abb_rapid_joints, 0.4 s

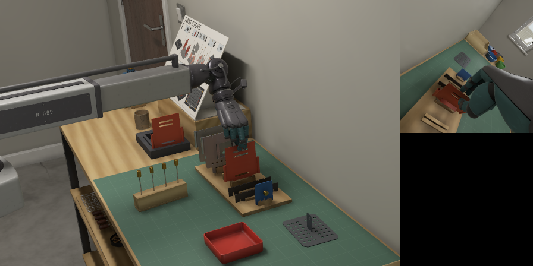R joints 14 87 261 -37 -92 98, 740 -289 145, 0 0 -100, -37 -93 0, 15, tips 16 32 121, 23 61 122, 6 63 123, -9 31 78, -18 32 70. Torso joints 706. Base. Camera -549 -1551 964, 61 68 -39, 71 -69 -9
MoveAbsJ [14.1,86.8,261.0,-36.6,-91.9,97.8], vmax, fine, tool0;
g_MoveTo 14.5;
Set_thumb [15.7,32.5,121.2];
Set_index [23.4,60.8,122.5];
Set_middle [6.2,63.1,122.5];
Set_ring [-8.8,31.5,78.0];
Set_little [-18.0,32.0,69.6];
Set_torso [706.4];
Set_base [0.0,0.0,0.0];

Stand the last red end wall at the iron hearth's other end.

MoveAbsJ [14.1,86.3,260.9,-36.6,-91.4,98.1], vmax, fine, tool0;
g_MoveTo 14.8;
Set_thumb [15.2,32.6,122.2];
Set_index [23.9,62.8,122.8];
Set_middle [6.0,62.9,123.0];
Set_ring [-8.8,31.7,77.5];
Set_little [-17.9,32.0,71.2];
Set_base [0.1,0.1,0.0];
